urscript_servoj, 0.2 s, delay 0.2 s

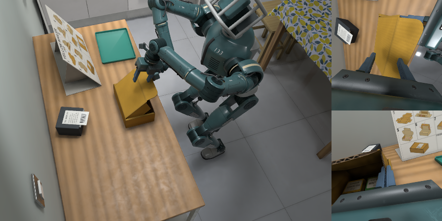R joints 120 6 -136 123 -154 86 141, 512 -50 916, 97 -1 -24, -1 -100 -2, 2. L joints 121 22 -101 92 -80 83 -21, 505 56 1017, 35 0 -94, -94 0 -35, 61. Torso joints 273. Base. Camera 770 920 2120, -24 -50 -83, -94 34 6
servoj([2.0980, 0.1020, -2.3654, 2.1447, -2.6845, 1.5038, 2.4637]) # right
rq_move(250) # right
servoj([2.1176, 0.3824, -1.7563, 1.6094, -1.3961, 1.4566, -0.3749]) # left
rq_move(114) # left
set_torso([0.273])
set_base([0.000, 0.000, 0.0000])

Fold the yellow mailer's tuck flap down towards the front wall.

servoj([2.1019, 0.1057, -2.3609, 2.1450, -2.6809, 1.4977, 2.4605]) # right
rq_move(254) # right
servoj([2.0627, 0.3981, -1.7920, 1.6836, -1.4584, 1.3947, -0.3135]) # left
rq_move(112) # left
